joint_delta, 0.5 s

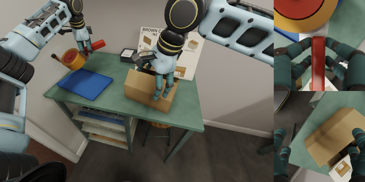R joints 110 13 -81 91 104 -88 39, 430 73 259, 14 23 -96, 72 65 26, 109, tips 19 -62 131, 19 62 131, -19 62 131, -19 -63 131. L joints 102 52 -80 62 74 -98 -140, 601 463 236, 25 19 -95, 79 53 31, 15, tips 19 14 130, 19 -17 131, -19 -16 131, -19 14 130. Torso joints 661. Base. Head 18 46. Camera 134 30 512, 66 22 -72, 31 -95 0

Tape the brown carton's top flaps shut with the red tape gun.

R500503501503500500501501t500500500i500500500m500500500r500500500 L503498499501498494501485t500470482i500545465m500544465r500457467
